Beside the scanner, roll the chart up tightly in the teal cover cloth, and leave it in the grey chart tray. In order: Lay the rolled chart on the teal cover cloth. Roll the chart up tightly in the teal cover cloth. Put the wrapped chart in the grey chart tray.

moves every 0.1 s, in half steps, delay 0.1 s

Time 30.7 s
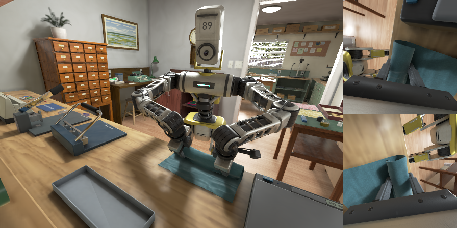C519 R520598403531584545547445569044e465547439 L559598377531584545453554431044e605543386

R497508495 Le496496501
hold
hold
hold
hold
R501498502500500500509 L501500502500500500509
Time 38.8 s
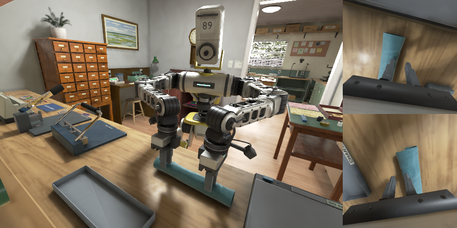C519 R497588370498600497560504580053e466533436 L534588345500600500444500417054e593531386

R448482551488526511519e426476545 L515476511500500500518e522482497
R442484556486528512500 L520472511e528484498
R440488557488528514500 L520472511
R440494557489528515500 L520472511
R441498559489528515500 L518472512
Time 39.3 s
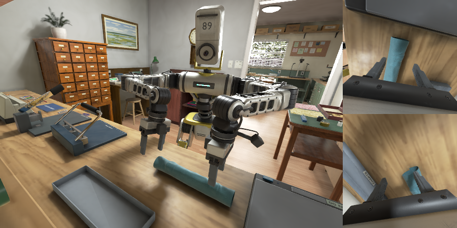C519 R481584385483598487577521561072e448528450 L539581348500600500444500417072e601526386

R441500559490526517500 L518472512
R443500555492526516500e465490544 L517472510
R455502544494520512500 L513480508
R468502530496514508500 L511486505
R483502514498508504500
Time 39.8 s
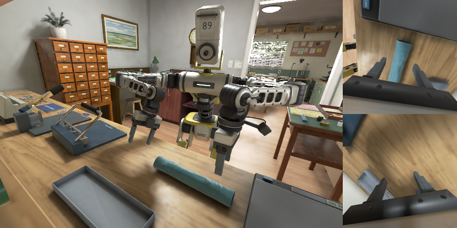C519 R468585398468594484584535541072e438527462 L543574351500600500444500417072e606523386

L501498502
R500500500
L500500500
B500500501
B500500508
B500500521
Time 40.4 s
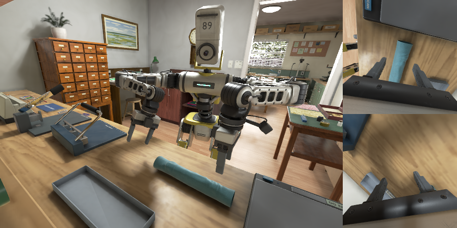C519 R468585398468593484584536541072e438527461 L544574351500600500444500417072e607523386

R502500499 L502500499 B500500536
L504500499 B500500548
R502500499 B500500559
R502500499 B500500566
B500500570
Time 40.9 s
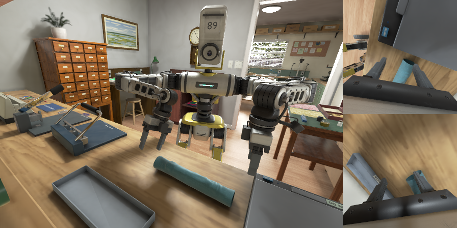C519 R485585384471593479576536555072e444527445 L568574350500600500459500409072e622523395

R503500500 B500500571
B500500568
R500500500 B500500562
L500500500 B500500554
B500500542
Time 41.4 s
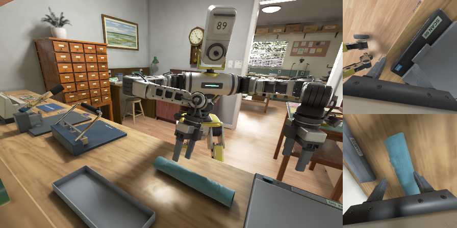C519 R517585369477593472558536573072e464527413 L606574359500600500485500401072e648523418

R498500501 B500500528
L497500500 B500500514
R496500501 L496500498
hold
hold
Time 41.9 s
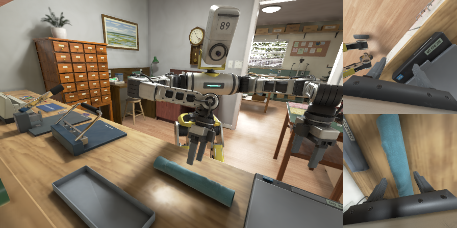C519 R524585367479593471554536576072e468527408 L613574361500600500491500400072e651523423

hold
R497520495
R492540489
R488554484
R490554483500500500497
